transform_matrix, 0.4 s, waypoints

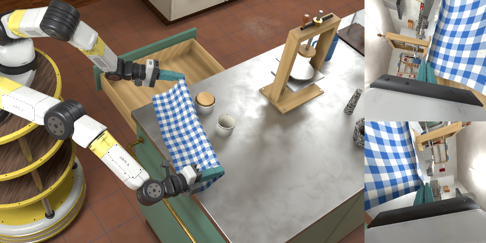R 970 -214 953, 77 62 -18, 14 11 98, 2. L 750 196 954, 95 26 -17, -17 -3 -98, 2. Camera 933 -1034 2163, -8 64 -77, 98 19 6
right matrix: -0.628 0.136 0.766 0.970 0.778 0.110 0.618 -0.214 0.000 0.985 -0.175 0.953; gripper: 0.002
left matrix: 0.259 -0.171 0.951 0.750 -0.966 -0.034 0.257 0.196 -0.011 -0.985 -0.174 0.954; gripper: 0.002

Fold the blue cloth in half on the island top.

right matrix: -0.625 0.134 0.769 0.975 0.780 0.109 0.616 -0.212 -0.001 0.985 -0.173 0.953; gripper: 0.000
left matrix: 0.259 -0.170 0.951 0.753 -0.966 -0.034 0.257 0.198 -0.012 -0.985 -0.172 0.954; gripper: 0.000
